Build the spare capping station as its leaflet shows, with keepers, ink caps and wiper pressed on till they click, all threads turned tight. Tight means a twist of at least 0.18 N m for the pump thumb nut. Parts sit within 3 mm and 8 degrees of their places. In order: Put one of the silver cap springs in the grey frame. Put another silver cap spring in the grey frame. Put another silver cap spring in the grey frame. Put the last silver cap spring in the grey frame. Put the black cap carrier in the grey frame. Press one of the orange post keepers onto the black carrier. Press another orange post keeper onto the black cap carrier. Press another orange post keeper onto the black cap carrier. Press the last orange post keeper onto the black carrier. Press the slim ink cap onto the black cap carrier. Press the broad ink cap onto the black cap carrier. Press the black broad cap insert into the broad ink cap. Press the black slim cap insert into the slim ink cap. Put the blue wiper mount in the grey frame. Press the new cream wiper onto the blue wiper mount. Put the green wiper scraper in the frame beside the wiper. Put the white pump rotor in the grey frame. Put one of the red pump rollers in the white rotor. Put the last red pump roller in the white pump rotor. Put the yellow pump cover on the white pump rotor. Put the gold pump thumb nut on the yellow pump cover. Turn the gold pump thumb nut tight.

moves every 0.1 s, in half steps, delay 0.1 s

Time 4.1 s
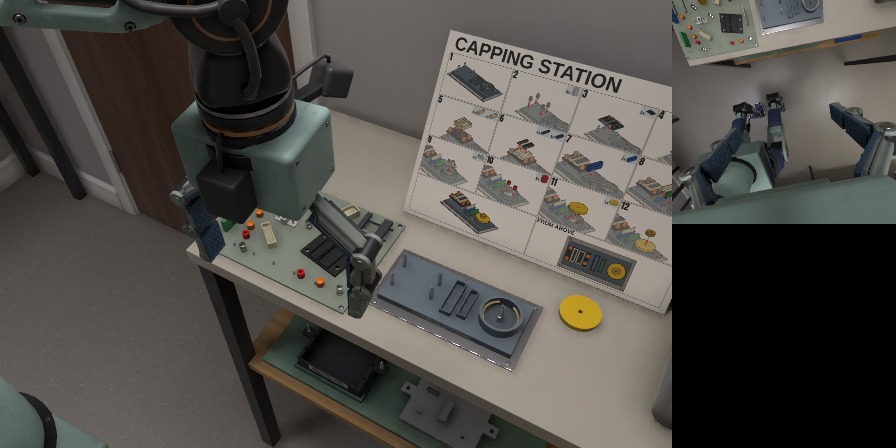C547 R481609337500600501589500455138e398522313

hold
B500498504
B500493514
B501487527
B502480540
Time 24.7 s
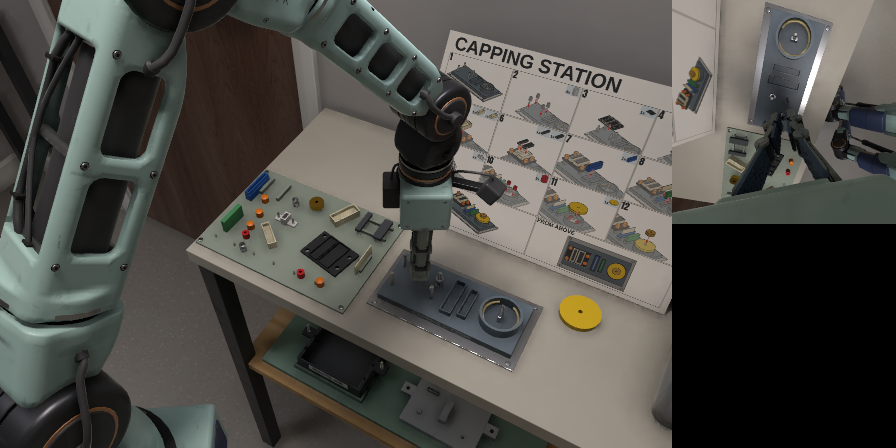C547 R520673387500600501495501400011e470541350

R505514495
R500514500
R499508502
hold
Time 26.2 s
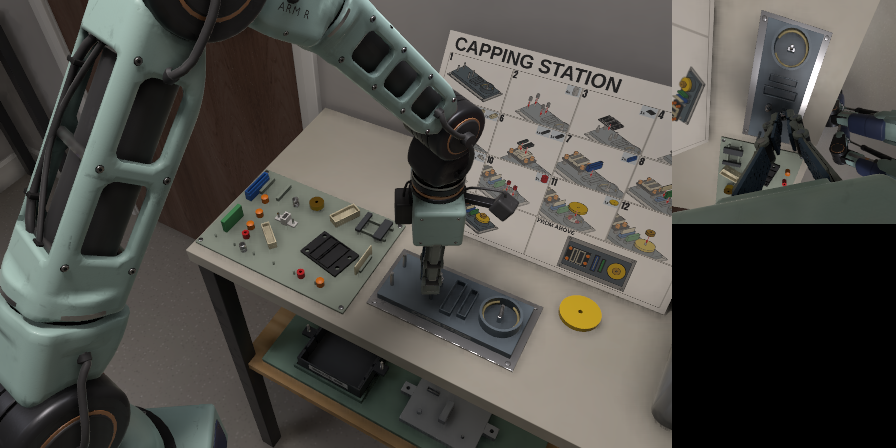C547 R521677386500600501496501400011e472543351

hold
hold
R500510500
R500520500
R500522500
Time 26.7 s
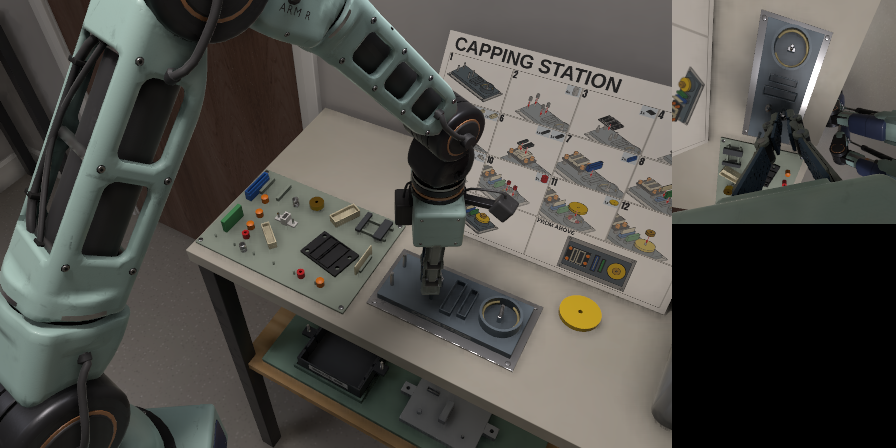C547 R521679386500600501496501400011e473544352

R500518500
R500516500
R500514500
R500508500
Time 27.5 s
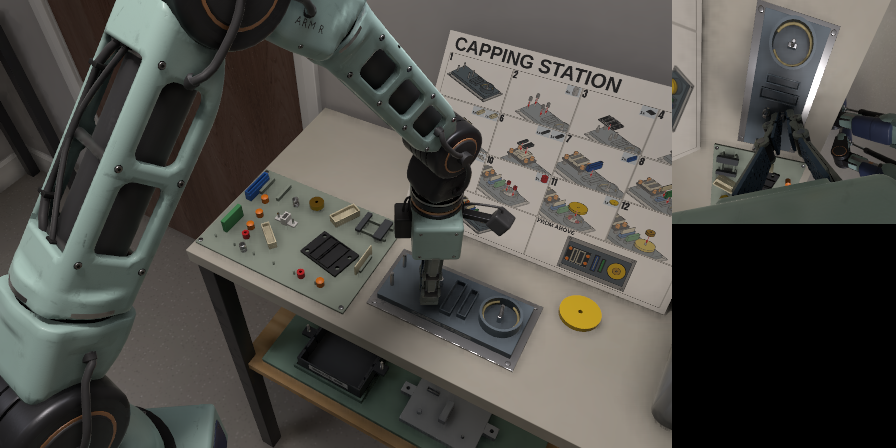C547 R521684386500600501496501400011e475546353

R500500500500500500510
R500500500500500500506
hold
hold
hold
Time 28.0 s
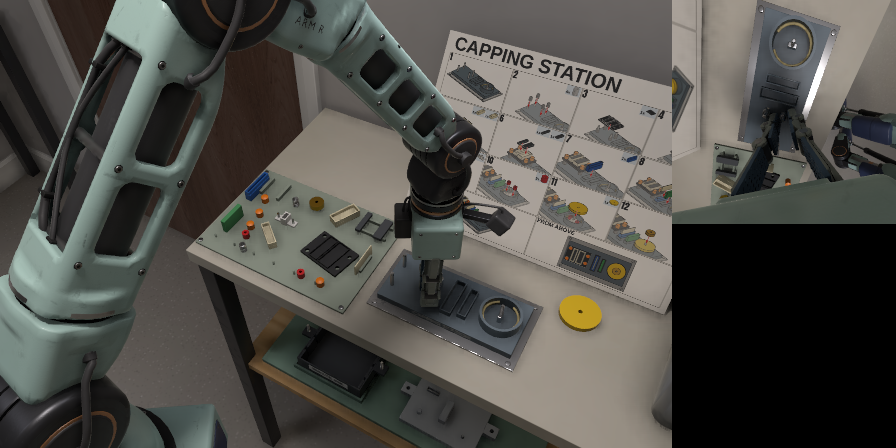C547 R521684386500600501496501400017e475546353

hold
R500484500
R497468503
R483460518500498500500
R465462536500494500500
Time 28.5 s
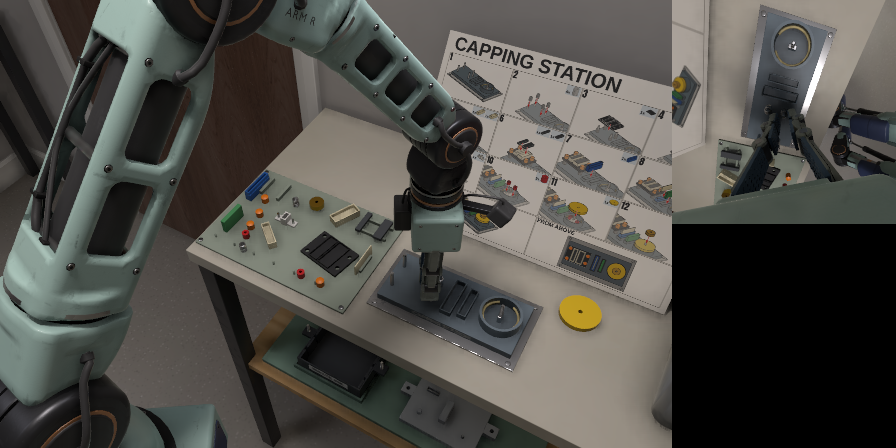C547 R520678388500600501497501400017e472543352

R450476555500490500500e471488507
R436490567500488500500
R432498574500488500500
R431500576500486500500
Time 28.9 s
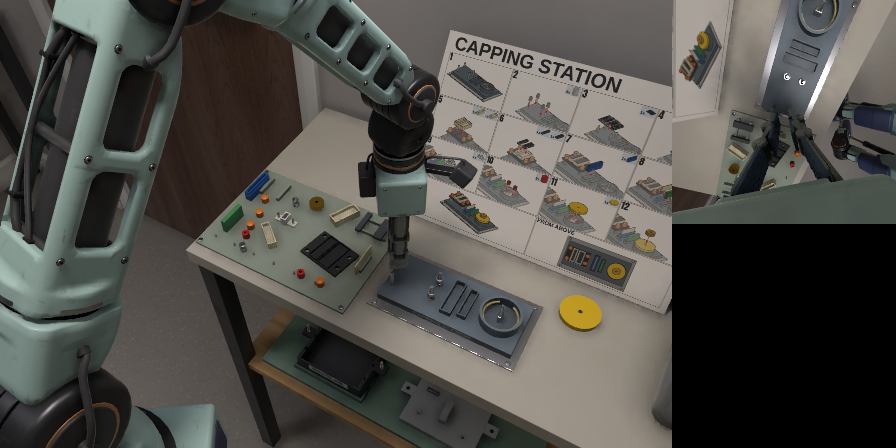C547 R507675401500600501505501400017e464542356

R432500574499484502500
R432500573499484502500
R432500574500484500500
R429502576500484500500
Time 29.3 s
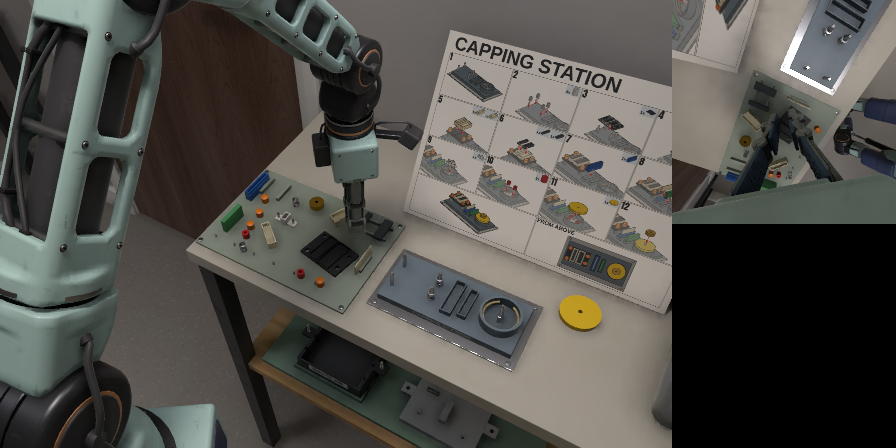C547 R491675418499600500517500401017e458545363

R432500573502486501500
R433502571502488501500
R438504566502488501500
R447508556502490501500
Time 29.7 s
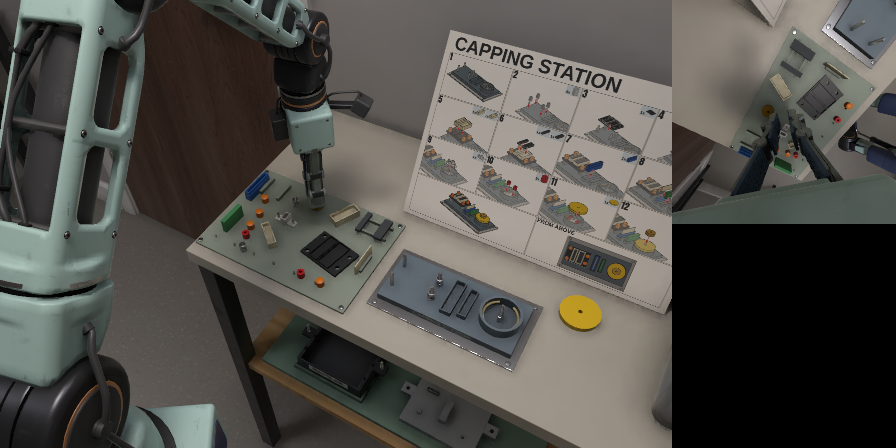C547 R477675433499600500527501404017e452549370

R461516543500494500500
R474522528500496500500
R487524515
R496520505
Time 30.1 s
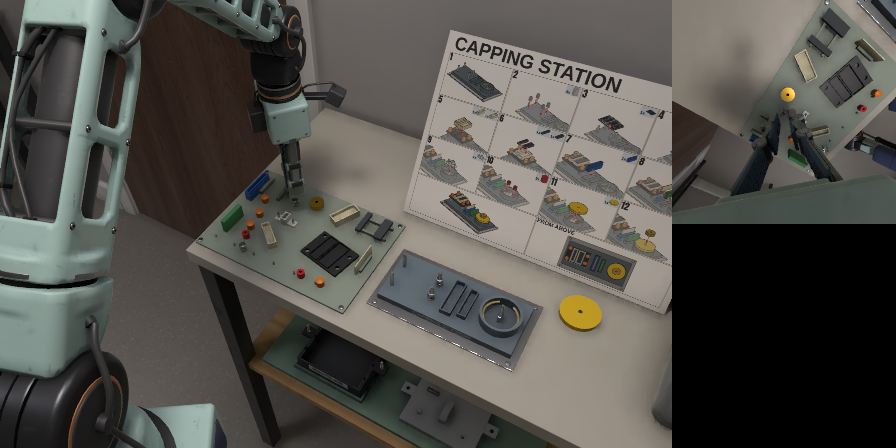C547 R470680440499600500530500405017e449554375

R500514500
R501508498
hold
hold
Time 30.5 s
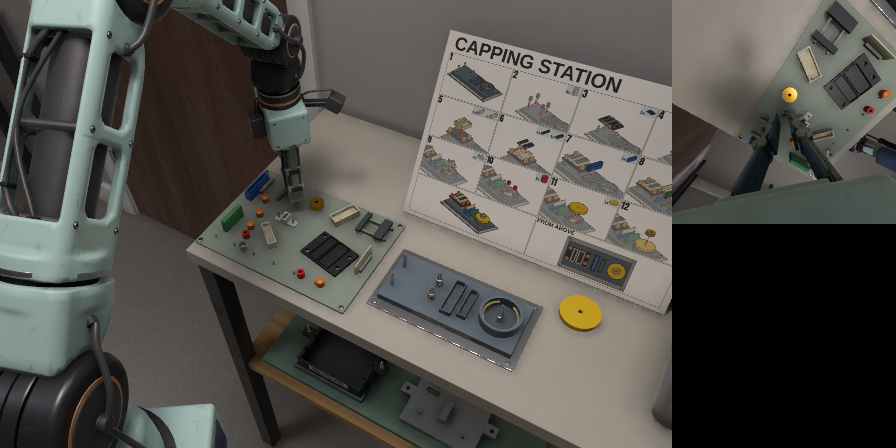C547 R470682439499600500530501405017e449554376

hold
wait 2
R502510501
R502520501
R500520500
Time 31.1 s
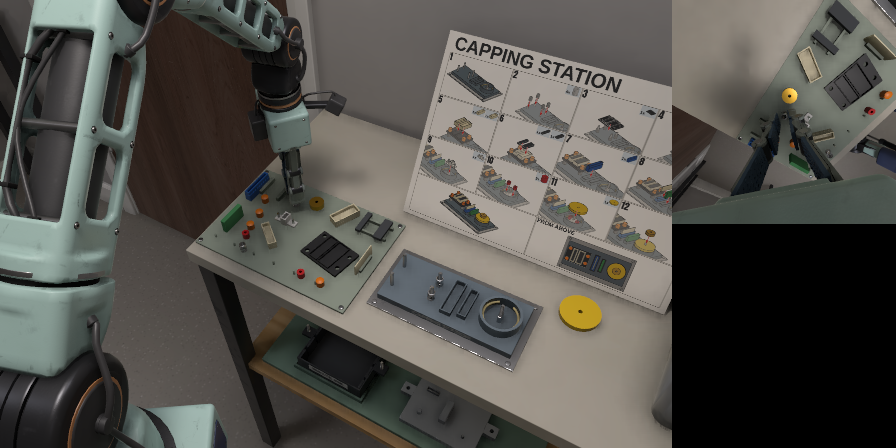C547 R470684440499600500530501405017e450556376

R500516500
R500510500
R500506500
hold
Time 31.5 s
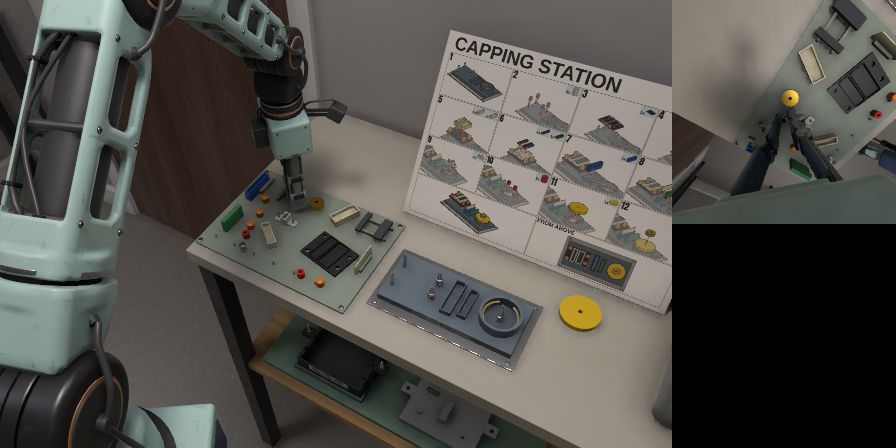C547 R470686440499600500530501405017e450557377

R500502500
R500500500500500500491
R500500500
hold
hold
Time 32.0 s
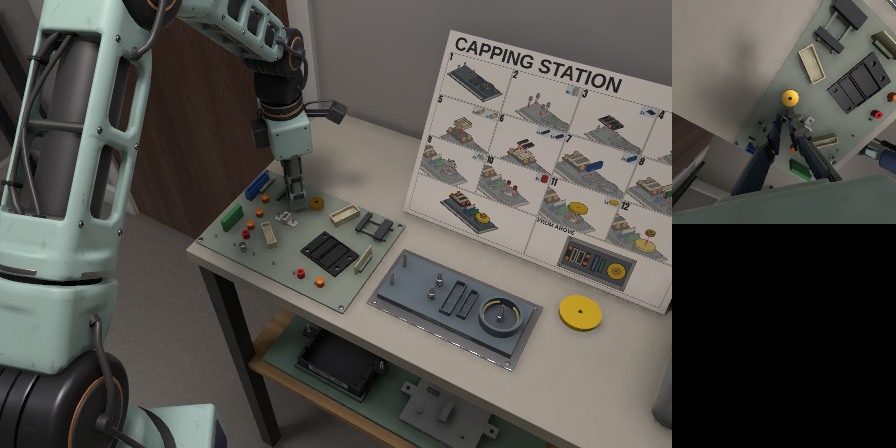C547 R470686439499600500530501405011e450557378

hold
R500500500500500500496
hold
hold
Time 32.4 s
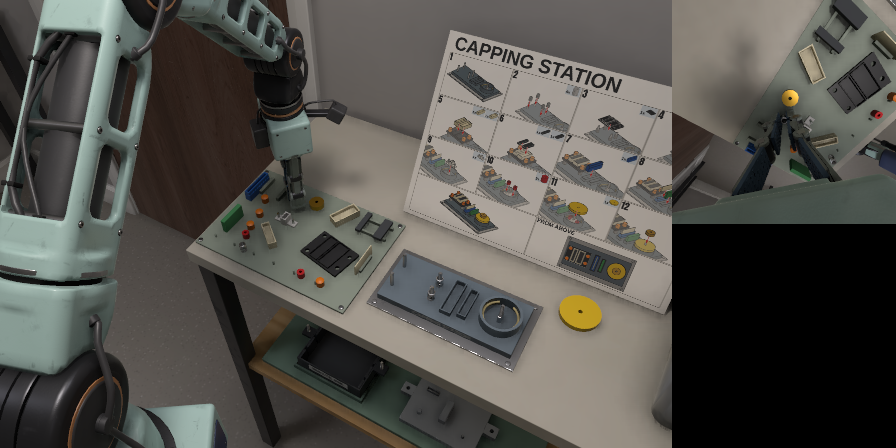C547 R470686439499600500530501405011e450557378

R500486500
R502468499500500500504
R511448491
R522442479
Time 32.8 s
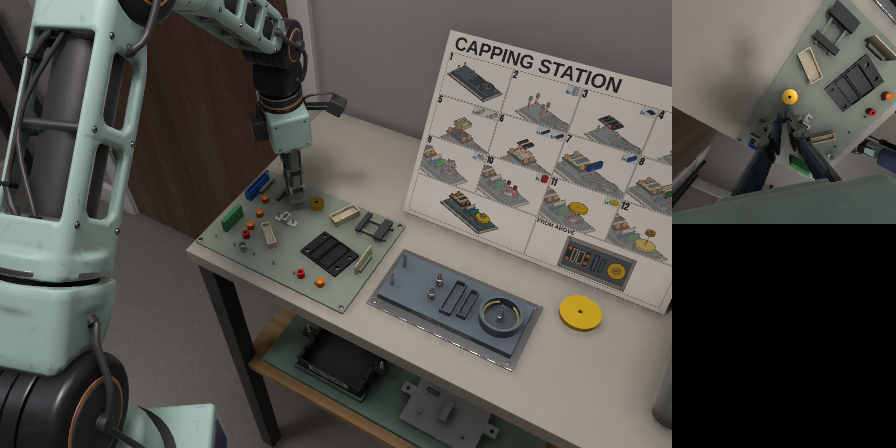C547 R471680439499600501530501405011e450553374

R544454460
R561474444
R571488439
R574496435
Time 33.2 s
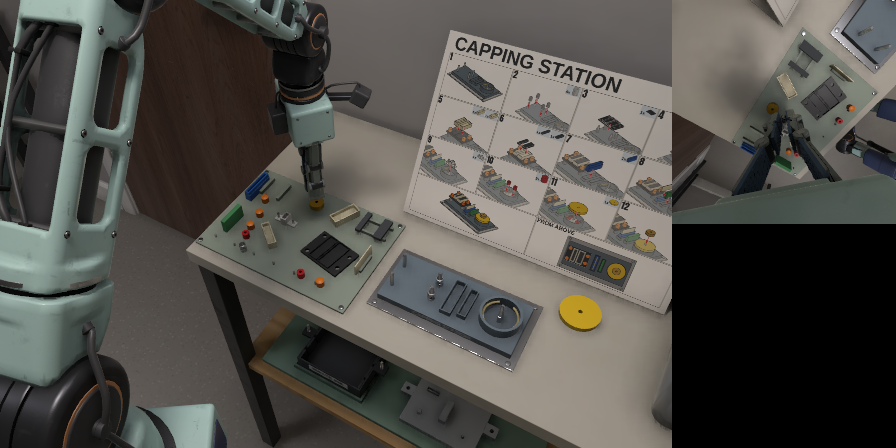C547 R484673428499600501530501405011e455547366

R572500435
R571500437
R571500437e540492468
R571500437
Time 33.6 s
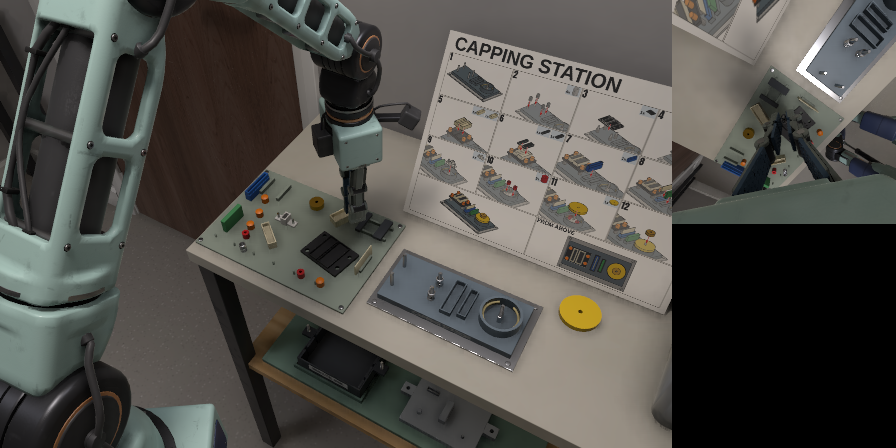C547 R500673414499600501530501405011e463544360

R564500443
R555500453
R544500462
R533502472
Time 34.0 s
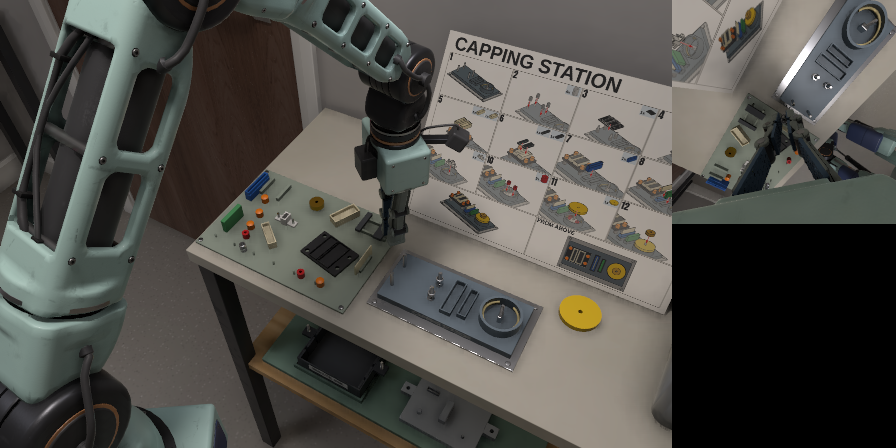C547 R512673404499600501530501405011e469544355

R517508484
R505514495
R500512500
R500506500
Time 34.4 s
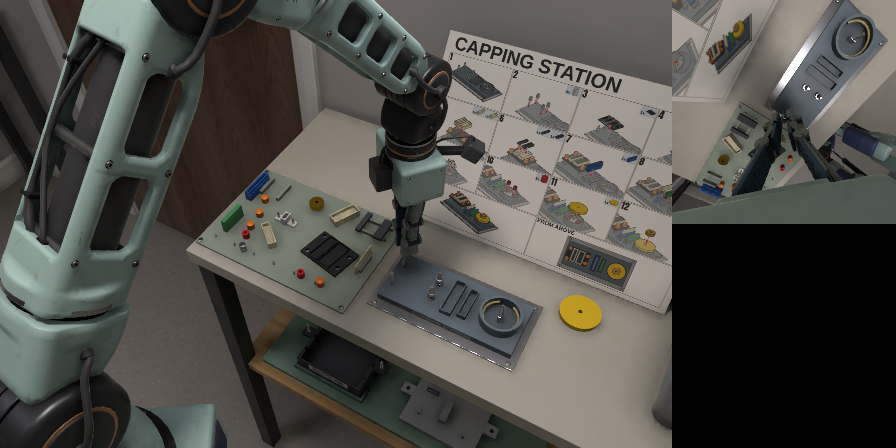C547 R514675402499600500530501405011e470545355

R500502500
R500502500
hold
hold
hold
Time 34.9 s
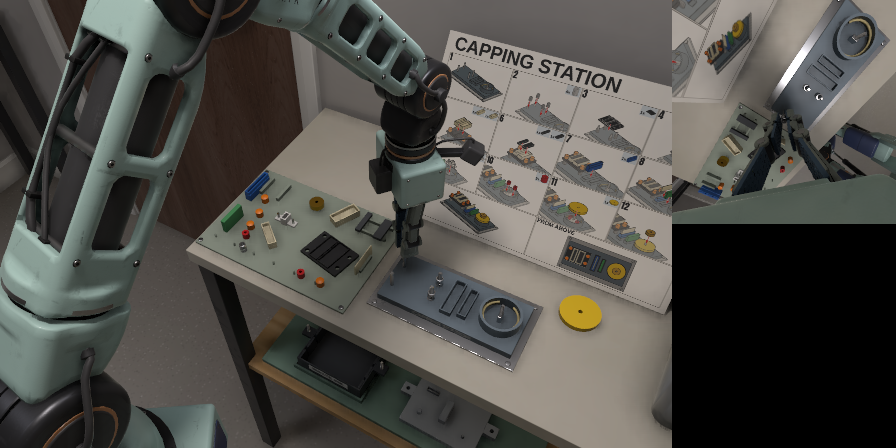C547 R514675402499600501530501405011e471545355

R500504500
R500506500
R500508500
R500508500
hold
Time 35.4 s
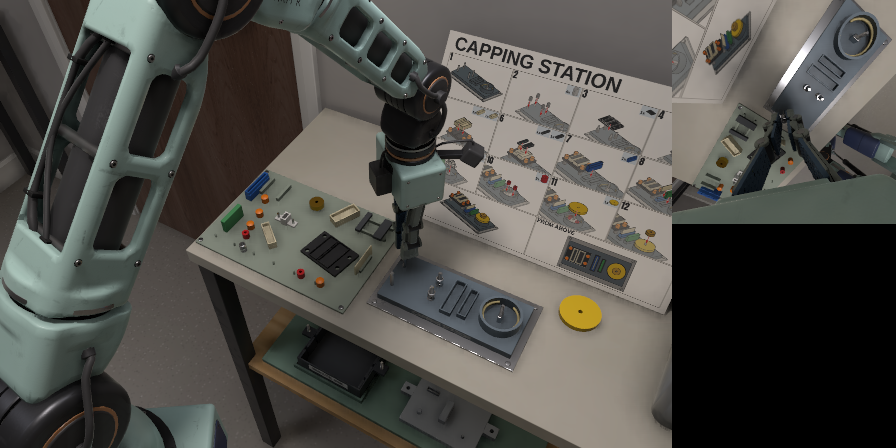C547 R514677402499600500530501405011e471546356

hold
hold
R500510500
R500520500
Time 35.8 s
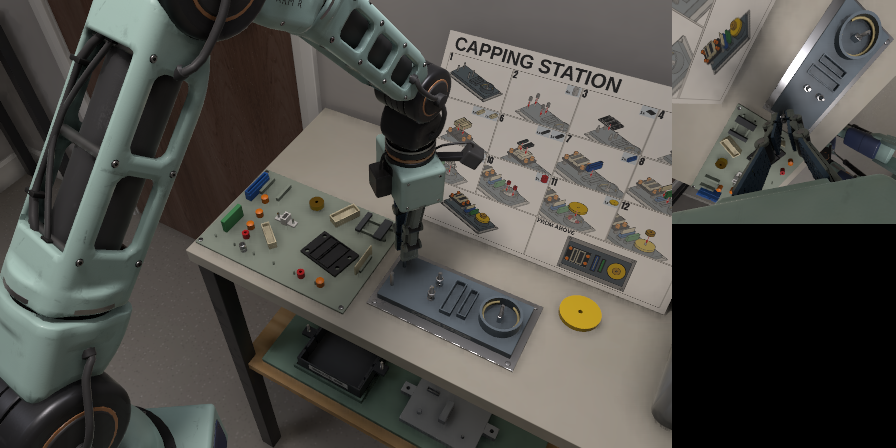C547 R514678402499600500530501405011e471546356

R500522500
R500518500
R500516500
R500514500
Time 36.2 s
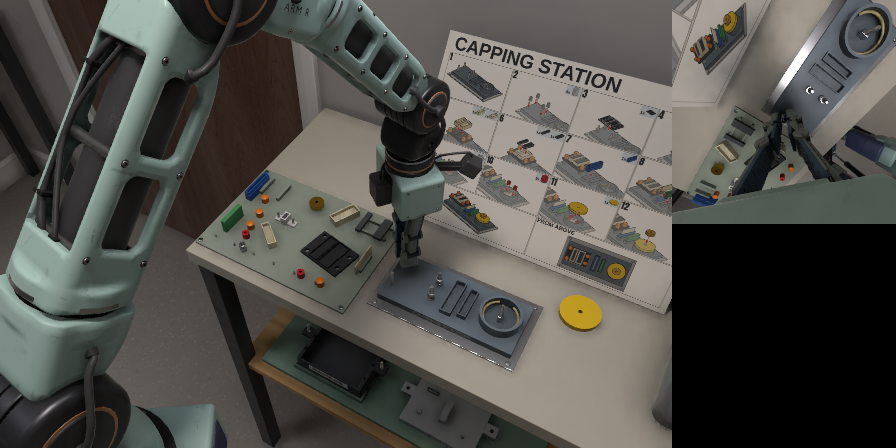C547 R514682402499600500530501405011e473548358

R500508500
R500504500
R500502500
hold
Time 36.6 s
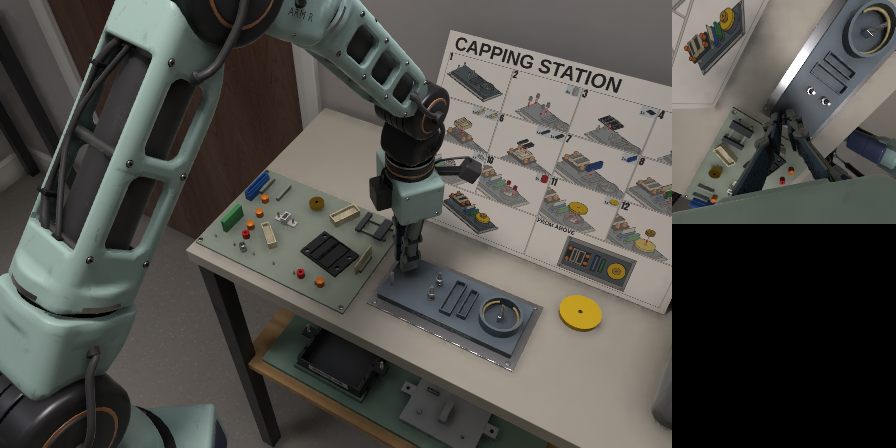C547 R514684402499600501530501405011e473549358

hold
R500500500500500500510
R500500500500500500506
hold
hold
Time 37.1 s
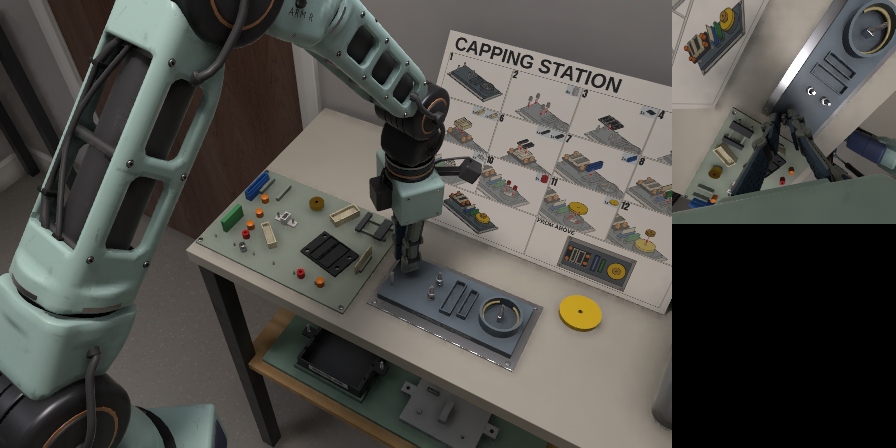C547 R514684402499600501530501405017e473549358

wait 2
R500484500
R496466501
R471460507500502500500
R445466512500506500500
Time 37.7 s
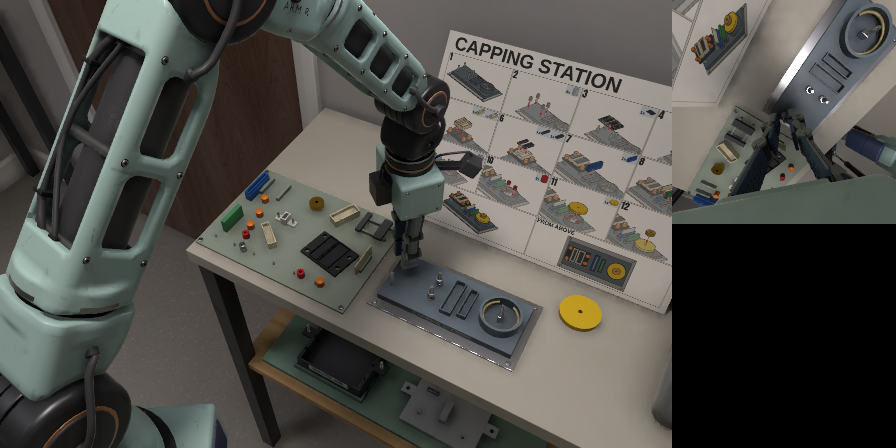C547 R513679402499600501530501405017e470545356

R418478519500512500500
R405492521500514500500
R398498524500516500500
R399500522499518502500
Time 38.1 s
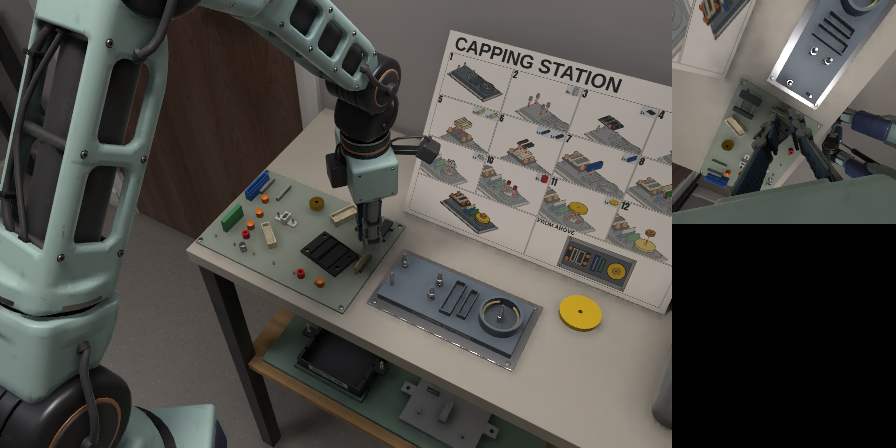C547 R495675406500600501521501402017e458540357

R399500522499518502500
R397502521500518500500
R399500522500516500500
R402500523499516502500
